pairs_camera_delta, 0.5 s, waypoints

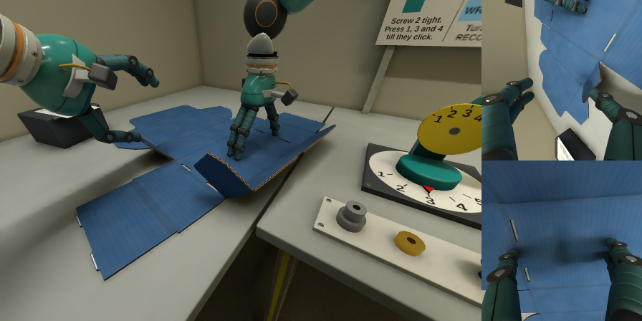R 38 -47 436, -1 82 57, -70 40 -59, 126, tips 0 -76 146, 12 73 147, -12 74 147. L -182 -94 330, 28 7 96, -22 97 -1, 86, tips 0 51 145, 12 -52 147, -12 -52 147. Base. Head -46 35. Camera 1044, 0 -82 -57

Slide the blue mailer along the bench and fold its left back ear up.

R: position x=+4 y=+14 z=+4 rotation rx=-0.3 ry=+0.3 rz=-0.3 grip=-9 thumb thumb_x=+0 thumb_y=+12 thumb_z=+5 index index_x=+0 index_y=-2 index_z=+1 middle middle_x=+0 middle_y=-1 middle_z=+0 | L: position x=+3 y=+3 z=+9 rotation rx=+1.1 ry=+0.2 rz=-1.1 grip=-2 thumb thumb_x=+0 thumb_y=-2 thumb_z=+1 index index_x=+0 index_y=+0 index_z=+0 middle middle_x=+0 middle_y=+0 middle_z=+0 | base forward=+0 left=+0 turn_left=+0.0 | head pan=+0.5 tilt=-0.1
